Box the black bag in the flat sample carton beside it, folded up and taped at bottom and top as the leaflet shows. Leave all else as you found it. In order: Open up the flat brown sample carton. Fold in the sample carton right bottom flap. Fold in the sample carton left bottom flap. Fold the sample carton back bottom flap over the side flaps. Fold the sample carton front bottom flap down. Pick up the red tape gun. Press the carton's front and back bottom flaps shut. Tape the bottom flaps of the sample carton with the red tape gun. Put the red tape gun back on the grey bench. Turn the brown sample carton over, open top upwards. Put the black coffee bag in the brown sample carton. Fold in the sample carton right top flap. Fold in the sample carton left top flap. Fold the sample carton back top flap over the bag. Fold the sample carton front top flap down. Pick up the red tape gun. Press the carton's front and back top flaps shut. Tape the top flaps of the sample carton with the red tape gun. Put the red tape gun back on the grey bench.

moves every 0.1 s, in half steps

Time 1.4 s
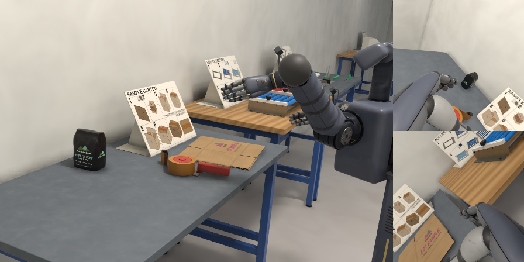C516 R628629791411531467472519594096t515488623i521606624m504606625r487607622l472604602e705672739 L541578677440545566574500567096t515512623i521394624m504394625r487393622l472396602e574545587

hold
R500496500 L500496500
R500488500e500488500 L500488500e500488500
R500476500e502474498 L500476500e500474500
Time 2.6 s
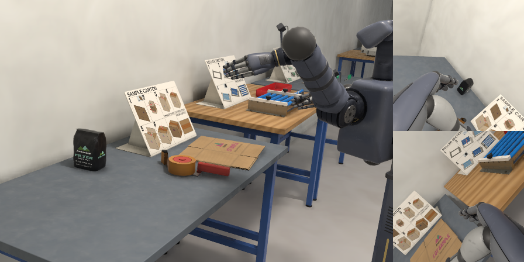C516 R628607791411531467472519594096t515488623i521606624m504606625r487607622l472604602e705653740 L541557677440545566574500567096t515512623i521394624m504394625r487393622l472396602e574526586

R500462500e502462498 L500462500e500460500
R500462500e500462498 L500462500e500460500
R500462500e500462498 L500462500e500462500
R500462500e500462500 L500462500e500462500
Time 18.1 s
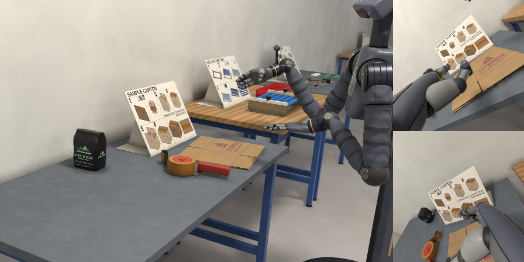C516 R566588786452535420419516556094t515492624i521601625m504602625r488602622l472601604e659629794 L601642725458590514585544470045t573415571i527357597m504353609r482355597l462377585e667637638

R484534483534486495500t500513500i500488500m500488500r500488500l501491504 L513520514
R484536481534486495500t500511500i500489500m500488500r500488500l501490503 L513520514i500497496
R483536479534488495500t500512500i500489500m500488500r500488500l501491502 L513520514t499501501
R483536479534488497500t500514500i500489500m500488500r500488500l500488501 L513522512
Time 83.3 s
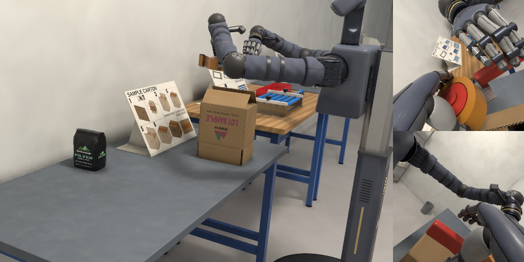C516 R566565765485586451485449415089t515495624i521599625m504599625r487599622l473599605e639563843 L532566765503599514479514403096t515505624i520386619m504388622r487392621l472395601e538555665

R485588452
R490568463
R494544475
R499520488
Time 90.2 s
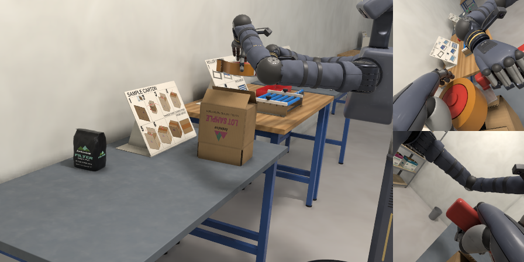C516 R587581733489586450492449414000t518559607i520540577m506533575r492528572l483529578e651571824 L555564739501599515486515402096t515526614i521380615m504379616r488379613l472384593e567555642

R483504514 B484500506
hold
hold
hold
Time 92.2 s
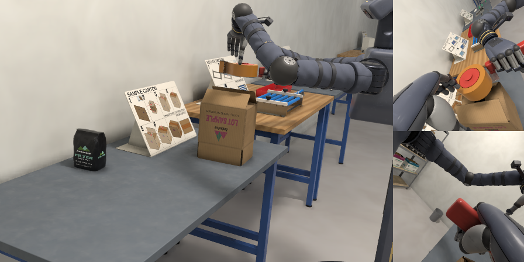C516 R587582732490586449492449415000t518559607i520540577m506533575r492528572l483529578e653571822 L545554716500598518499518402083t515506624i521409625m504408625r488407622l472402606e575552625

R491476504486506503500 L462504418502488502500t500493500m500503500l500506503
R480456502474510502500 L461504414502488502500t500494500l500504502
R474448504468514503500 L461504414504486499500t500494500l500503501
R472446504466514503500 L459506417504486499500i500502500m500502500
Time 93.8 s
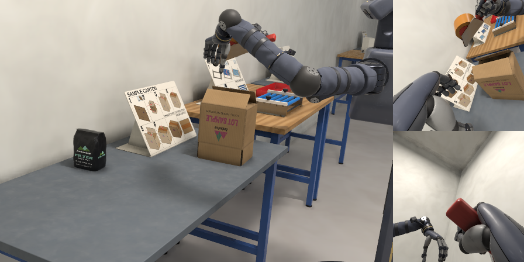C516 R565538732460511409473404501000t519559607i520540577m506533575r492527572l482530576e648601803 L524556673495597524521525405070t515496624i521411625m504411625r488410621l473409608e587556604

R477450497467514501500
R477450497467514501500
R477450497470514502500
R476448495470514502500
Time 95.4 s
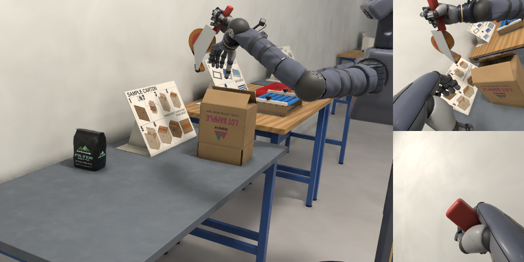C516 R515513742426473438456450574000t519560607i520540577m506533575r492528572l481530576e624581778 L530563683491596527527528408070t515496624i521411625m504411625r488410621l473409608e590559599

R403508535491502467500e481378514 L547542567509486502500
R410506536491502469500e481378488 L545540564509486502500
R444498526496502480500e488414484 L531526540507492503500
R483494514500502492500e499464496 L513508512
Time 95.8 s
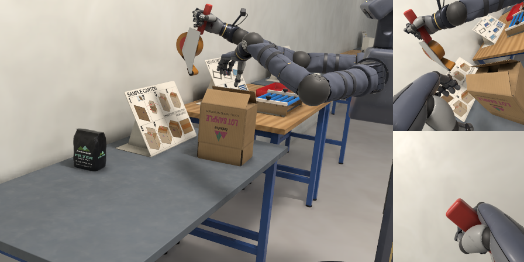C516 R497515748422484440447465577000t519559607i520540577m506533575r492528572l481531576e620559776 L539571696487594531535534413070t515496624i521411625m504411625r488410621l473409608e593561597

Re503488503 L504498499502500500500
Re503492503 L502496500
Re501494504
R500500502502502498500e500498500
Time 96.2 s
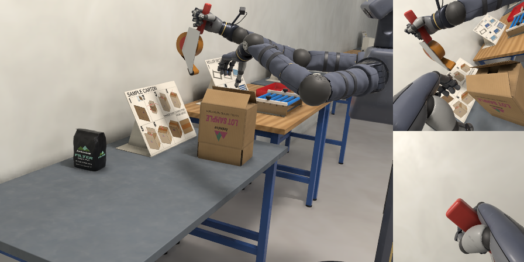C516 R497515749422485440447466578000t519560607i520540577m506533575r492528572l481531576e620558777 L539571696487594532535534413070t515496624i521411625m504411625r488410621l473409608e593561597

hold
hold
L511504520492514500500
L517508541486528501500
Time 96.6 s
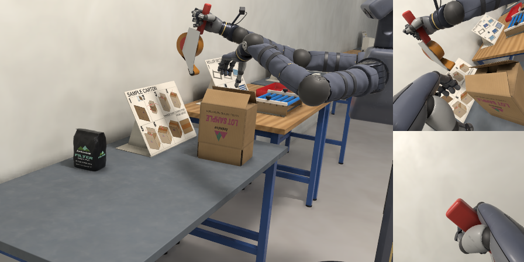C516 R497515748421485441447466578000t519560607i520540577m506533575r492528572l481531576e620558776 L540572698489595530531532411070t515496624i521411625m504411625r488410621l473409608e591561598

R500498502502498500500 L517510550484534501500
L516510548484534499500
R502496500502500500500 L518508547485534499500
L520510547486534501500
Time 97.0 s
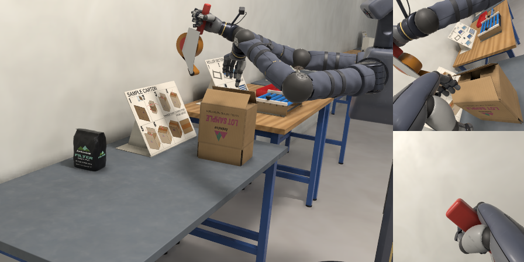C516 R497515749421486440447466578000t519560607i520540577m506533575r492528572l481531576e620557777 L544574708495598521506521402070t515496624i521411625m504411625r488410621l473409608e582562611

L520510547484532501500
L520510547484532499500
R502498502 L519510549485534499500
L518510547486534501500
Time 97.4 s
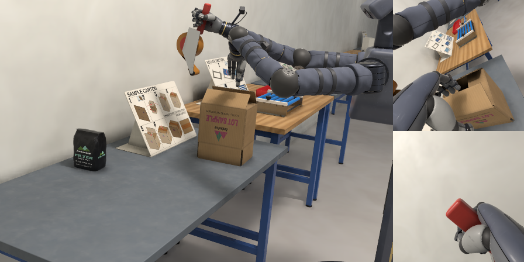C516 R497515749421486440447466578000t519560607i520540577m506533575r492528572l481531576e620557777 L548577718499600510481509402070t515496624i521411625m504411625r488410621l473409608e575561626

L520510547484534501500
L522510546486530501500
L523518548492518500500
R504502499 L523526550
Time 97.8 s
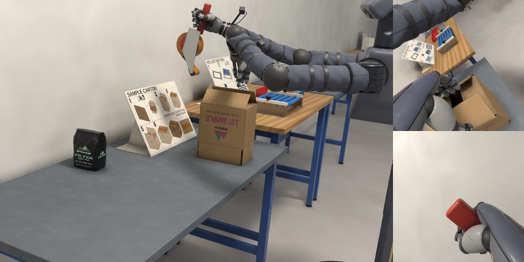C516 R497515749421486440447466578000t519560607i520540577m506533575r492528572l481531576e620557777 L552580729500600500461500408070t515496624i521411625m504411625r488410621l473409608e571559641

R505534497502496498500e506518517 L523530550
R507570496501490494500e509528533 L522532546
R508588500499490494500e512532536 L515546530
R508586500499490494500e515534530 L504560511
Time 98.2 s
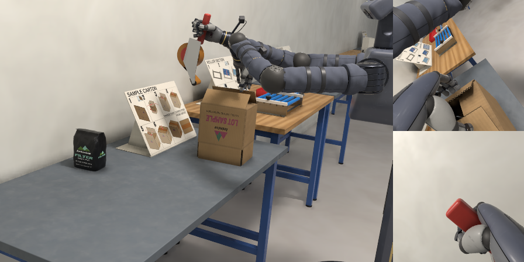C516 R498528748424487436442469575000t519560607i520540577m506533575r492528572l481531576e622563782 L557588738500600500460500408070t515496624i521411625m504411625r488410621l473409608e570563647

R502588498499492494500e510544510 L500558500
R497586497499498494500e505544497 L501550496
R494586499499500494500e505534495 L501544496
R493580504501500494500e503520497 L502540498
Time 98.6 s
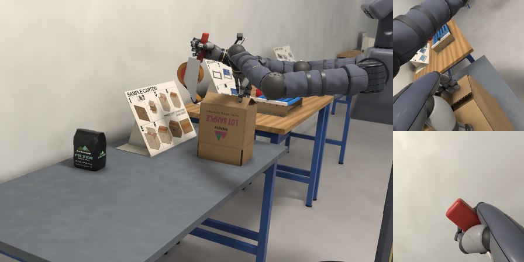C516 R498548748425489434439473574000t519560607i520540577m506533575r492528572l481531576e623572783 L557598738500600501461501408070t514496624i521411625m504411625r488410621l473409608e571568645

R495550505501500496500e502508500 L500530498
R498516502e500500502 L500520498t501500500
Re498496502
Lt501500501m500496502
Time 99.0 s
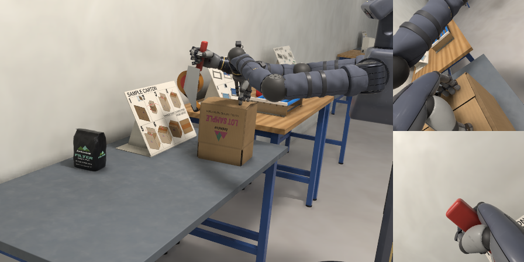C516 R498555748425490434438475574000t519560607i520540577m506533575r492528572l481531576e624574783 L557601738499600501461501408069t514495624i521411625m504413624r488410621l473409608e571569645

Lm500496502
hold
Lt501501500m500495501
R497498503 Lt501502500
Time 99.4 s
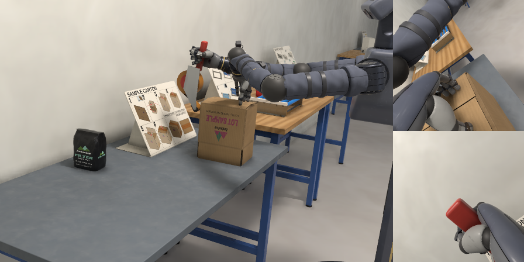C516 R498555748425490434438474574000t519560607i520540577m506533575r492528572l481531576e624574783 L557601738499600501461501408068t515495625i521411625m504413625r488410621l473409608e571569645

Lm499494501
hold
Lm499494501
Lt502503499m500494501
Lm500494501
R507498496 Lm500494501
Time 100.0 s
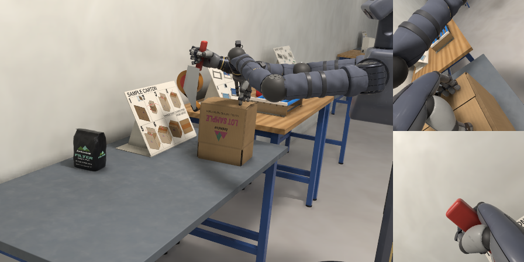C516 R497555749425490434438475574000t519560607i520540577m506533575r492528572l481531576e624574783 L557601738499600501461501408069t515495624i521411625m504411625r488410621l473409608e571569645

R526496488 Lt502503500
R536498486500504498500
R528502490499508496500
R517504494501510494500
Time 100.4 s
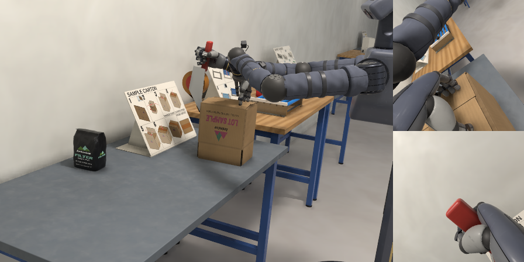C516 R504555746423491437440476576000t519560607i520540577m506533575r492528572l481531576e626573789 L557601738500600501461501408072t515497624i521411625m504410625r488410621l473409608e571570645

R509506496500510492500
R509506496500508492500
R513504495 Lt501501501
R511500496 Lt500501501
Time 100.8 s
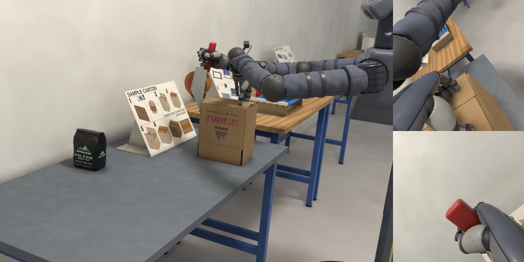C516 R506556745420493441444477579000t518559607i520540577m506533575r492529572l481531577e627573792 L557601738500600501460501408072t516497624i521411625m504409625r488410621l473409608e571569645

R505500497 Lm499497501
Lt499499500i500501500m499498500
Lt499490500i500505500m500502500
Lt500479499i500511500m500506500
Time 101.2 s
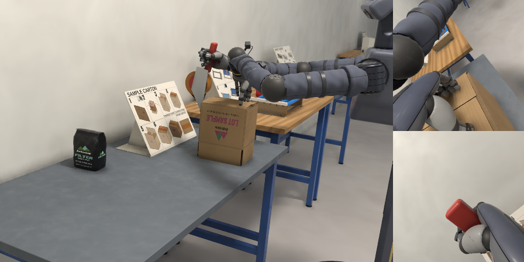C516 R507556745420493441444476579000t518559607i520540577m506533575r492529572l481531577e627573792 L557601738500600501460500408072t516497625i521412625m504408625r488410621l473409608e571569645

R503500497 Lt500471497i500514499m500509499
R509500494 Lt500475498i500510500
R509500494 Lt500491499i500502500m500505500
R505500497 Lt499506501i500496501m500500501
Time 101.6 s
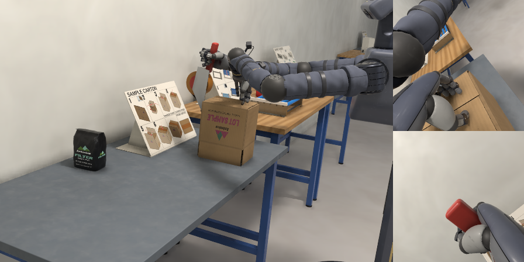C516 R508556745420493441444476579000t518559607i520540577m506533575r492529572l481531577e628573793 L557601738500600501460501408040t517473623i521422625m504416624r488410621l473409608e571570645

Lt499512502i500494501m500498501
Lt498514501i500493500m500497500
Lt498514501i500494500
Lt498513500i500495499m499497500
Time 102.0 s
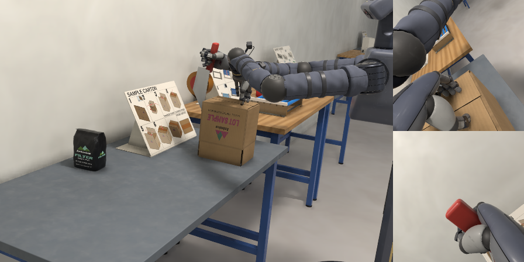C516 R508556745420493441444476579000t518559607i520540577m506533575r492529572l481531577e628573793 L557601738500600501460501408051t517481624i521417625m505414624r488410621l473409608e571570645

Lt499511500i500495500
R500492498496504493500 Lt499509500m500497501
R502476502496508493500 Lt499508500
R502464500496508493500
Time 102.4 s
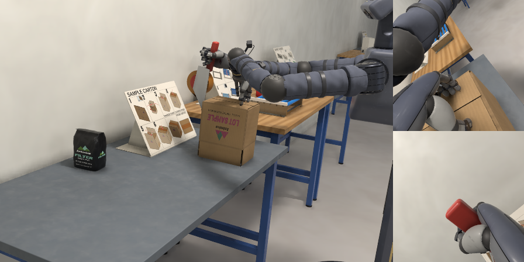C516 R508554745419492443445476580000t518559607i520540577m506533575r492529572l481531577e628572793 L557601738500600501460501408060t516489624i521413625m505414624r488410621l473409608e571570645

R502462500 L500510498498500500500i500499500
R505462497499502494500 Lm499497501
R511462494500502498500
R518464490500502500500e502476510 Lt499504500
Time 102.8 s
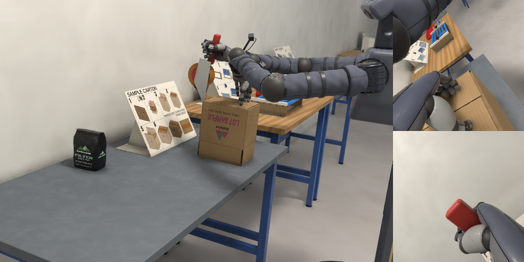C516 R509546745418491443447474581000t518559607i520540577m506533575r492529572l481531577e627568794 L557601738500600501460500408063t516491624i521412625m505414624r488410621l473409608e571570645

R526470486502502502500e503478512
R528476486500502500500e505482513
R528484486
R533492483499502494500 L497510497i500499500
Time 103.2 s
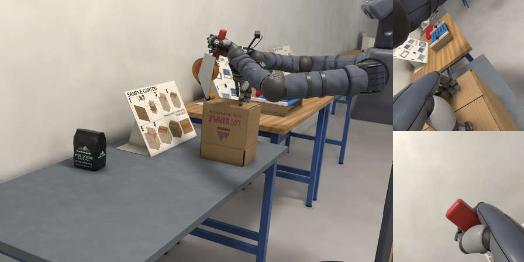C516 R515541742418489443448471580000t518559607i520540577m506533575r492529572l481531576e628566796 L557601738500600500460500408066t516493624i521412625m504413625r488410621l473409608e571570645

R544496478499502496500
R554502474500502498500
R558502473e509504514
R542502479500500502500l505501496e506504509 L497494497500502500500
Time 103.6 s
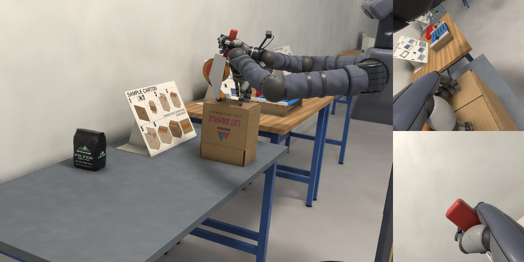C516 R527540736418490444449470581000t519560607i520540577m506533575r492529572l481531576e631567800 L557601738500600500460500408067t515493624i521411625m504412625r488410621l473409608e571570645

R518502490e503504503 L496470491500506500500
Re500502500 L484460475502506500500t500502500m500499500
L466476448505504497500
L456492430509502494500
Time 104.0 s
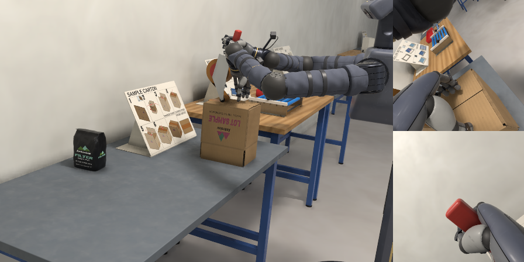C516 R529540735418489444449470581000t519560607i520540577m506533575r492529572l481531576e631567801 L553596732501600502457503410069t515495624i521411625m504411625r488410621l473409608e572568642

L452496422511500494500
R512502491501500504500 L452496422511500496500
R539502481504500509500 L453498426511500496500
R558504475505500513500e508518507 L445498455507500496500
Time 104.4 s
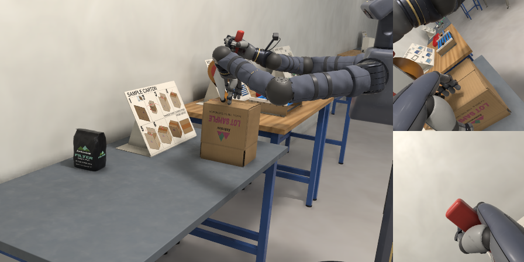C516 R533540733418488444450467580000t519560607i520540577m506533575r492529572l481531576e632568801 L542595715505599512457512411070t515496624i521411625m504411625r488410621l473409608e574569631

R562504472505500515500e508518507 L429498501
R563508470506500517500e507522503 L419500534
R567514471509500521500e509528504 L421500542
R575518467511498522500e508530500 L434500535
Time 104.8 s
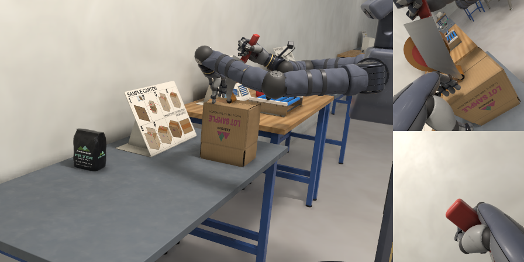C516 R548541726420480443456455578000t519560607i520540577m506533575r492529572l481531576e634573803 L526595719506599513457514411070t515496624i521411625m504411625r488410621l473409608e571565647

R581522460512498526500e508532498 L465500520
R587526457512498528500e507534494
R588532454513498530500e506536490
R587540457511498530500e503534485 L502500508
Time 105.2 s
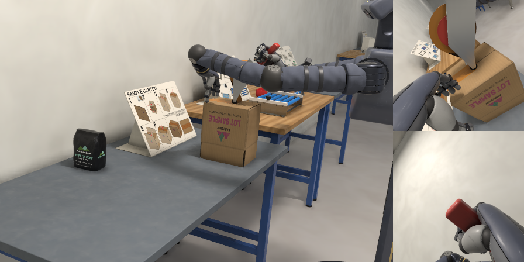C516 R567546717426470440467438571000t519559607i520540577m506533575r492529572l481531576e636579803 L522595721506599513457514411070t515496624i521411625m504411625r488410621l473409608e570563654

R585544459511498532500e502536483 L514502536495500503500
R582548462513498532500e504538483 L528502563491500504500
R572556466513498530500e502532481 L535502576489500504500
R563562470511498530500e500528480 L535502576489500506500
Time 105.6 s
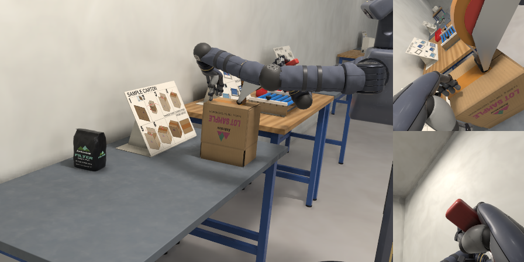C516 R585555709435460435484424563000t519559607i520540577m506533575r492529572l481531577e636586800 L527595732503600507457507410070t515496624i521411625m504411625r488410621l473409608e570562660

R559564471511498530500e502530479 L534504572489500506500
R557566471512498528500e501530477 L531506567491500504500
R557566471512498528500e501530475 L523518548
R556566474510498528500 L512526526
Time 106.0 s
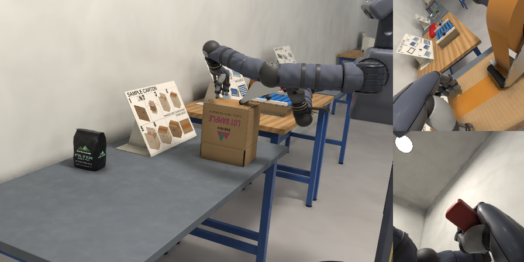C516 R598569702447453430505415553000t519559607i520540577m506533575r492529572l481531577e636590796 L533597746500600500456500410070t515496624i521411625m504411625r488410621l473409608e571561669

R546570476510498528500e513546477 L504528509
R535576480512498528500e518550478 L500524500
R531578483512498528500e520550479 L500514500
R532576485512498528500e517546476
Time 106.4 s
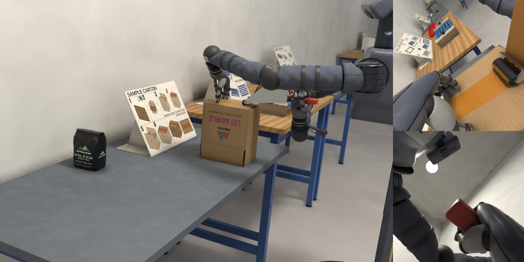C516 R608585698460450424527414542000t519559607i520539577m506533575r492529572l481531577e639599793 L534601748500600501456501410070t515496624i521411625m504411625r488410621l473409608e572564669

R530576485512498526500e519546475
R526568486511498522500e515538476
R515540493504500511500
Li499499500
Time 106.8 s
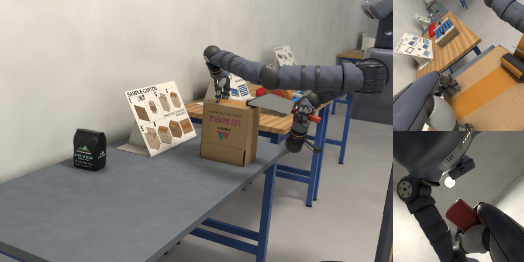C516 R613598695470450419544417535000t519559607i520539577m506533575r492529572l481531577e642605789 L534601748500600501456501410070t515496624i521411625m504411625r488410621l473409608e572564669

R500502500 Lm500499501
hold
R502500500497500495500
R510504500497500497500
R520510498498498498500 Lt500499501i501500500
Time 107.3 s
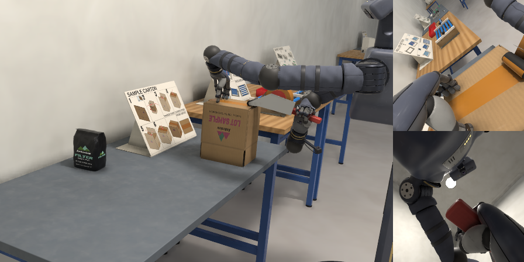C516 R615598694471451418545417534000t519559607i520539577m506533575r492529572l481531577e642605789 L534601748500600501456501410070t515496624i520410625m504411625r488410621l473409608e572564669

R523514495498500500500e515522495
R523516491500500502500e523530493
R521516491500500500500
R515514495498500498500
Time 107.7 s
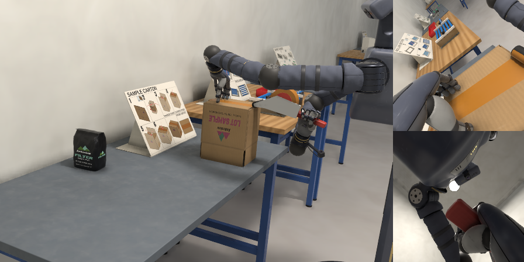C516 R620602693473451417548418533000t519559607i520540577m506533575r492529572l481531576e645609789 L534601748500600501457501410070t515496625i521410626m504411625r488410621l473409608e572564669

R505514497498500498500
R498514500 Lm500498500
R495510503 Lt500500499
R493504504
